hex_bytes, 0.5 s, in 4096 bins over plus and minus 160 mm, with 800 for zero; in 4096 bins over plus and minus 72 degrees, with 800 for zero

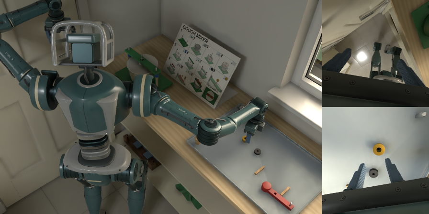R 411 1312 1048, 0 100 -1, 55 0 84, 47. L -479 1026 1414, 0 100 0, 100 0 -9, 110. Base. Camera 2203, -1 73 69, 100 1 0

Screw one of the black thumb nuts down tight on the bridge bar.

59672B9248047FE7DB939800800800800800800000800800800
